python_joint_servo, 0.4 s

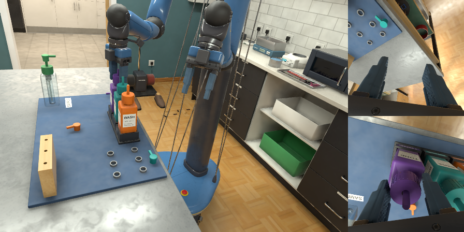R joints -36 25 86 0 -111 24, 482 76 178, 0 0 -100, -21 98 0, 50. L joints 33 -4 136 0 -107 0, 390 414 254, 35 23 -91, -54 84 0, 56. Torso joints 832. Base. Camera 830 881 532, -54 -68 -50, -82 57 12
right.servo_j([-0.627, 0.435, 1.501, 0.001, -1.934, 0.417])
right.gripper.move(0.050)
left.servo_j([0.571, -0.065, 2.370, 0.002, -1.871, -0.003])
left.gripper.move(0.056)
torso.move(0.832)
base.move(0.000, 0.000, 0.000)

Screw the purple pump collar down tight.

right.servo_j([-0.627, 0.434, 1.500, 0.003, -1.935, -0.544])
